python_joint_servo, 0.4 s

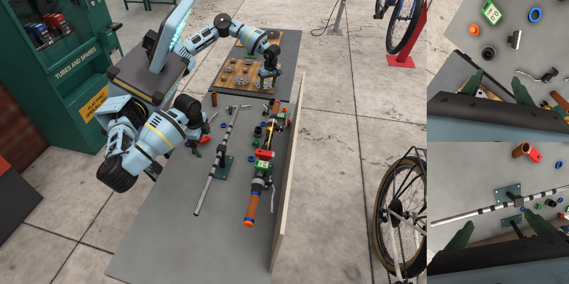R joints 135 64 -79 123 -70 96 -117, 412 -256 274, 12 16 -98, -1 99 16, 110. L joints -28 139 38 79 -58 71 -39, 578 378 145, -2 0 -100, -86 -51 1, 62. Torso joints 387. Base. Camera 696 -886 987, -25 65 -72, 95 30 -6
right.servo_j([2.360, 1.110, -1.371, 2.148, -1.230, 1.675, -2.042])
right.gripper.move(0.110)
left.servo_j([-0.482, 2.423, 0.656, 1.386, -1.013, 1.235, -0.672])
left.gripper.move(0.062)
torso.move(0.387)
base.move(0.000, 0.000, 0.000)

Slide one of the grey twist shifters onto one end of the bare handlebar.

right.servo_j([2.319, 1.192, -1.384, 2.098, -1.275, 1.656, -2.184])
left.servo_j([-0.706, 2.470, 0.785, 1.190, -1.065, 1.194, -0.276])
